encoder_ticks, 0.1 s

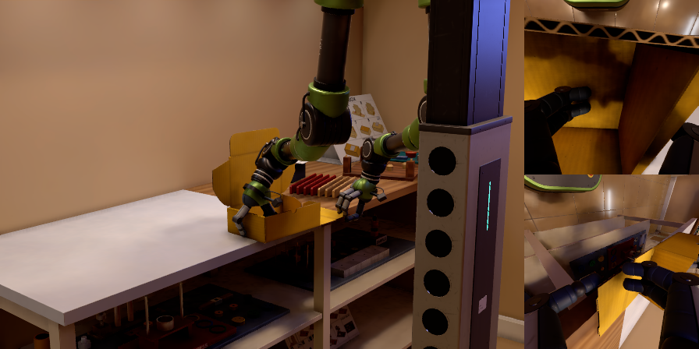R joints 28 -15 86 10 -62 -117, 355 -234 -4, 22 69 -69, -7 72 69, 26, tips 0 -22 129, 12 21 131, -12 21 130. L joints -32 6 69 -40 -90 -55, 455 80 7, 14 1 -99, 10 99 3, 53, tips 0 36 133, 12 -33 132, -12 -34 133. Torso joints 779. Base. Camera -718 1454 563, 62 -75 -21, -77 -64 -1
2364,1878,3021,2166,1344,722,26,0,-22,129,12,21,131,-12,21,130,1679,2119,2829,1596,1021,1421,53,0,36,133,12,-33,132,-12,-34,133,779,0,0,2048

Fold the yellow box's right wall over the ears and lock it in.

2348,1877,3022,2163,1348,740,27,0,-22,129,12,22,131,-12,22,130,1677,2122,2816,1591,1024,1428,53,0,35,132,12,-36,137,-12,-34,133,778,0,0,2048
